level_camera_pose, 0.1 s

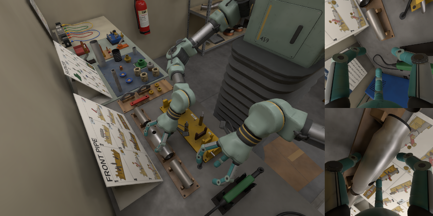R -72 636 341, -52 79 -33, -67 -61 -42, 91, tips 0 -54 147, 46 27 147, -46 27 147. L 123 522 176, -52 82 -24, 67 57 48, 68, tips 0 42 147, 36 -21 147, -36 -21 147. Base. Camera 687, -5 76 64, 100 7 0
R482659335448579467433439458091t500500500i500500500m500500500 L531630294448582476567557548068t500500500i500500500m500500500 B500500500

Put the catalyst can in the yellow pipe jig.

R482659335448579467433439458075t500511500i490494500m510494500 Lt500500501
